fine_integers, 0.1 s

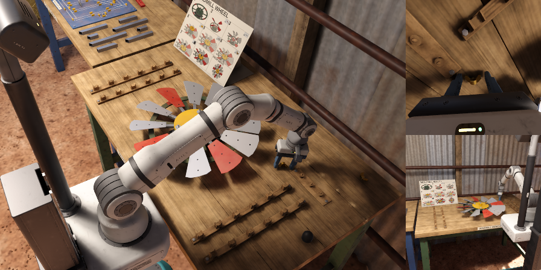R 699 -11 17, -12 7 -99, -85 50 14, 52. Base. Camera -79 -660 1202, 36 58 -73, 86 -51 2
69875,-1117,1694,15218,-26631,-1853,5229,0,0,0

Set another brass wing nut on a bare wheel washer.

69894,-1114,1554,15216,-26629,-1854,1226,9,1,-1
